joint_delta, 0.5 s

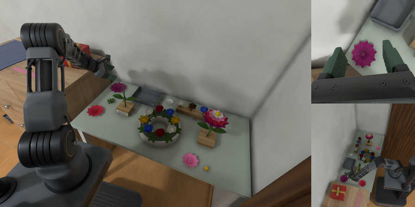R joints -24 41 94 -74 50 -40, 621 99 179, 58 -55 -60, -79 -56 -25, 69. Torso joints 511. Camera -111 -340 720, 71 16 -69, 26 -96 5

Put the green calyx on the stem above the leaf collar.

R532493669162325568500
